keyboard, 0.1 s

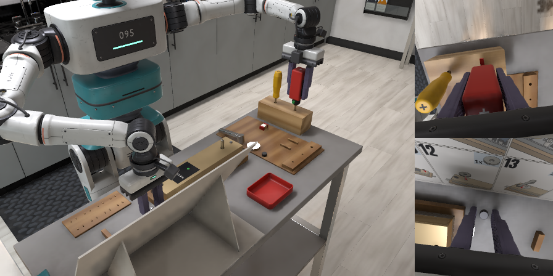R -155 683 653, 0 100 0, -71 0 -71, 28. L 302 558 1111, 0 100 -1, 71 -1 -70, 48. Base. Camera 696, -1 55 83, 100 2 0

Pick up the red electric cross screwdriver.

L> x16
